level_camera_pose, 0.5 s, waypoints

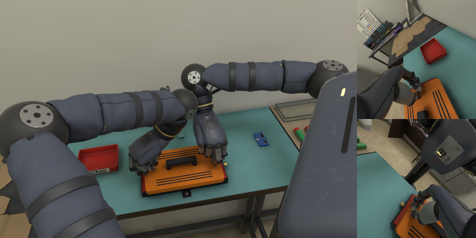R 65 556 486, -1 100 0, 32 1 -95, 9, tips 15 35 124, 24 58 125, 6 59 125, -10 42 56, -22 42 51. L -118 557 456, 1 100 1, 95 -1 30, 9, tips 14 -35 124, 24 -59 125, 6 -59 125, -10 -43 56, -22 -42 51. Base. Camera 608, -4 65 76, 100 6 0
R516639372499600500532501405009t500500500i500500500m500500500r500500500l500500500 L470639364501600501595499530009t500500500i500500500m500500500r500500500l500500500 B500500500

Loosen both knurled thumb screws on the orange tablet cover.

R516639371500600500530500405013t500497500i500502500m500502500r500499500l501500500 L470639364500600500596500527013t500503500i500497500m500498500
